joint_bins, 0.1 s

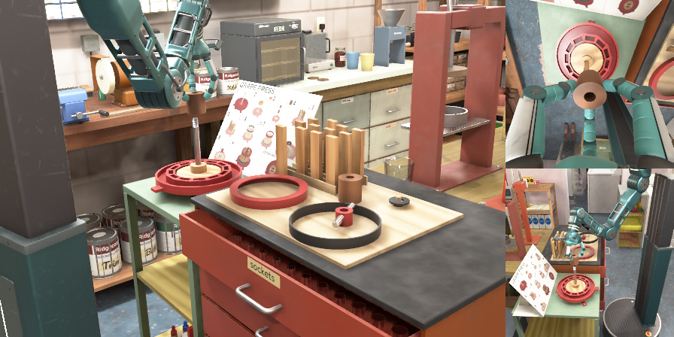R joints -21 32 104 21 -101 158, 511 202 197, -1 -1 -100, -59 -81 1, 45, tips 0 -31 152, 27 16 152, -26 15 152. Torso joints 834. Base. Camera -541 -871 481, 73 61 -32, 63 -77 -4

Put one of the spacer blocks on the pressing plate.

127 128 127 128 130 127 52 128 128 128 128 128 128 128 128 128 128 128 128 128
